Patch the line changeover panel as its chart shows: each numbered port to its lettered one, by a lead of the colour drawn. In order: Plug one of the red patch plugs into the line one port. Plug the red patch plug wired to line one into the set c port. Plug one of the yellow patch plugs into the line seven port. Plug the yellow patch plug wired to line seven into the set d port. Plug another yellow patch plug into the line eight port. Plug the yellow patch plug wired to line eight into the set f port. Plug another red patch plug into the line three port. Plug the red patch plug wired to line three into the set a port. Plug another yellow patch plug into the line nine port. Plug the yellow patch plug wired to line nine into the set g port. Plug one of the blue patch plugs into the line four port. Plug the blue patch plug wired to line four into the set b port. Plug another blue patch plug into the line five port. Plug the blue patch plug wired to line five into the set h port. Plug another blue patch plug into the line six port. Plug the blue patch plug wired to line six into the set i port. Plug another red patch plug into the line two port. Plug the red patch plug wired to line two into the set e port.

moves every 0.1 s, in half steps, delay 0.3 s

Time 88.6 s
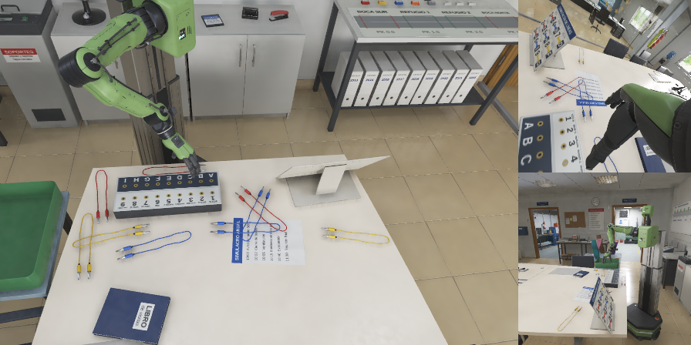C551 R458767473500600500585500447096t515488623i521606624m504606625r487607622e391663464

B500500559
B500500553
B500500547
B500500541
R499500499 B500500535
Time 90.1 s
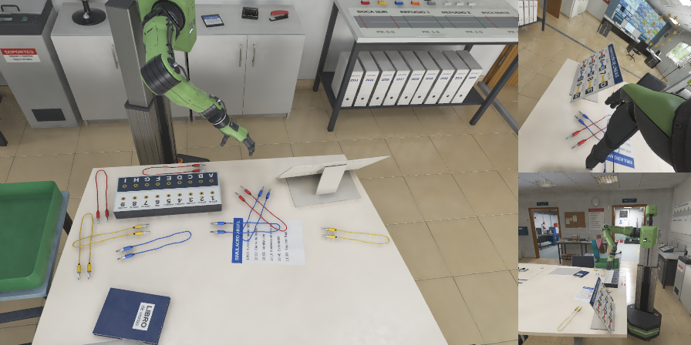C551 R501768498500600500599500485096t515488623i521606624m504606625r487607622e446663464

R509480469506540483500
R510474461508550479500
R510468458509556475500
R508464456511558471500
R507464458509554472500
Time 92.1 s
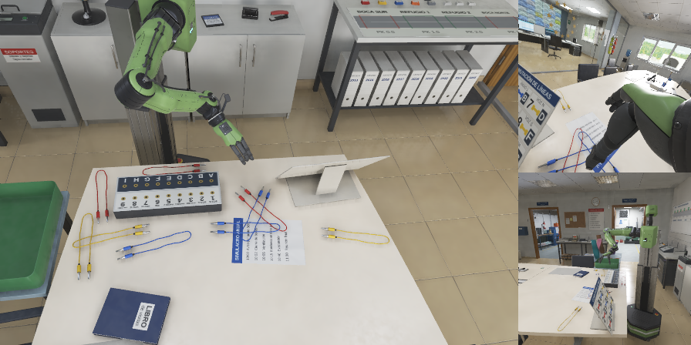C551 R506754480539592499552477418092t515488623i519606624m504584623r488594623e426676462

Rm500498492r501498487
Rm500499495r500500495
hold
hold
hold
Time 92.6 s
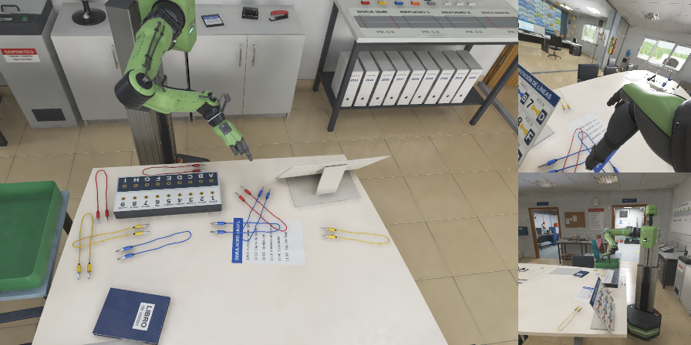C551 R506754480539592499552477418072t515488623i515605624m506543578r490539569e426676462

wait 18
R500490500e497494500
R500474500e497478500
R499458501e500462500
R499450501e500456500
R500450500e500456500
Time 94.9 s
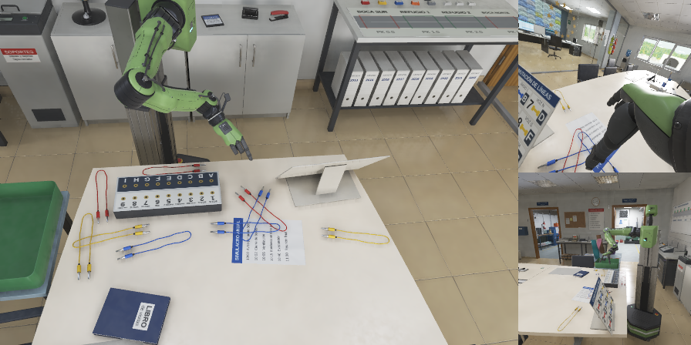C551 R506752480539592499552477418072t515488623i515605624m506543575r490540566e426675462

R500458500e497460500
R500474500e497474500
R500490500
hold
hold
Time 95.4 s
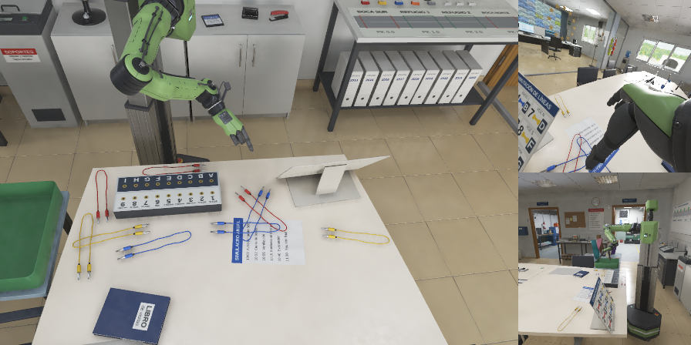C551 R506740480539592499552477418072t515488623i515605624m506543575r490540566e426664462

hold
hold
hold
hold
hold
R491520503504498504500t500507502i500487502
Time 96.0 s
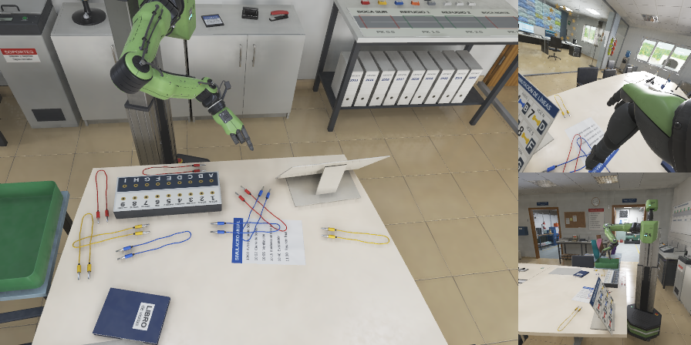C551 R506740480539592499552477418072t515488623i515605624m506543575r490540566e426662462

R480542505510494507500t500512501i500483498
R467564509512492510500t500511501i500485496e443560507
R456578514517490512500t500510499i500488486e447556511
R448590518521486513500t500509494i501488485
R441594522521484513500t500511488i501489489
R436594525520486509500t500511484i501490496
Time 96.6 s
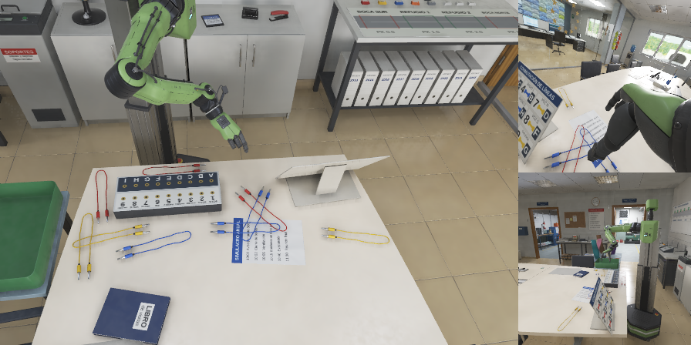C551 R502748482534594506556485419052t515499625i515588622m506543575r490540566e419669463

R430590527520488506500t501511487i501491499
R424586530518488505500t501512493i501494499
R421584530516488502500t501510498i500496500
R421582530513490499500t500503499i500498500
R418578533511490498500t500501500
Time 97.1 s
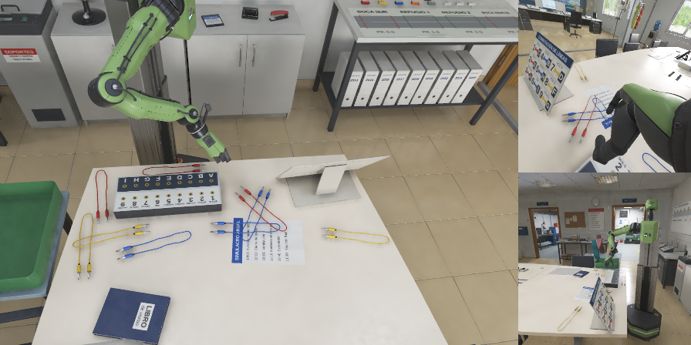C551 R485774488523593528567506426026t516516609i517571608m506543575r490540566e400687471

R414572537510492496500t500501500
R414566540509494495500t501503500
R424556539506496495500t500501499i500498499
R434546535503496494500t500504498i501495498m500500498r500500498
R448532529t500501500i500498500m500501500r500500499
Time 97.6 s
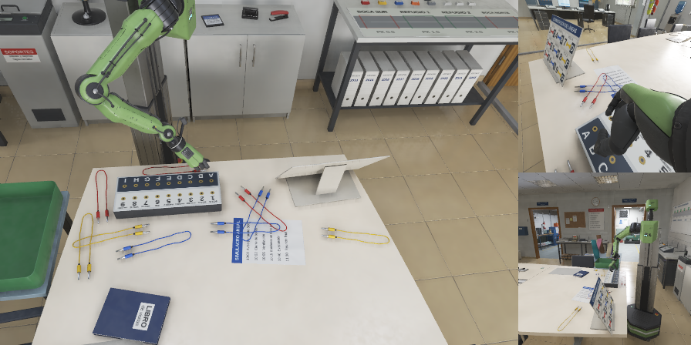C551 R463796498521589541574513434016t517524607i517567608m506543575r490540566e380701489

R465520522501498499500t500504499i500497499m500500498r500500498
R483510511t500500501i499503501m500500501r500500501
Rm500500501
hold
R500500500
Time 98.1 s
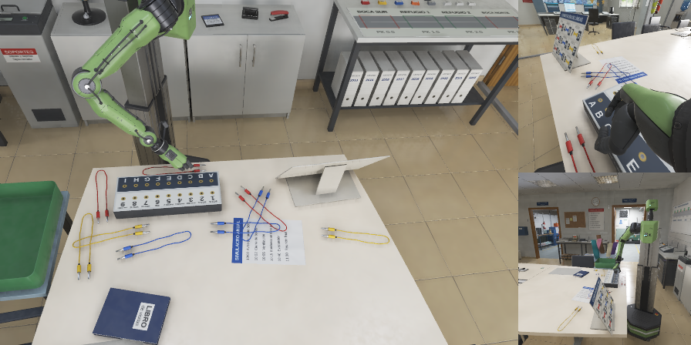C551 R447807507523587544576511437011t517528606i518564607m506543573r490540565e370707504

B500500501
B500500508
R500500500500500500500 B500500522
R501498501 B500500537
B500500550
